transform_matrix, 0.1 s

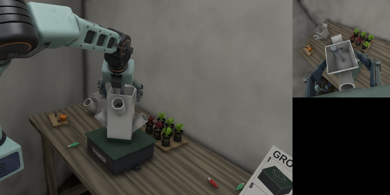R 471 -147 266, 49 30 -82, 52 -86 0, 113. Base. Camera -216 -713 653, 76 51 -40, 58 -81 7
matrix: 0.703 0.518 0.487 0.471 0.423 -0.855 0.300 -0.147 0.572 -0.005 -0.820 0.266; gripper: 0.113
base: 0.000 0.000 0.000

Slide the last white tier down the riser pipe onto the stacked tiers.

matrix: 0.708 0.507 0.491 0.464 0.414 -0.862 0.293 -0.150 0.572 -0.004 -0.820 0.297
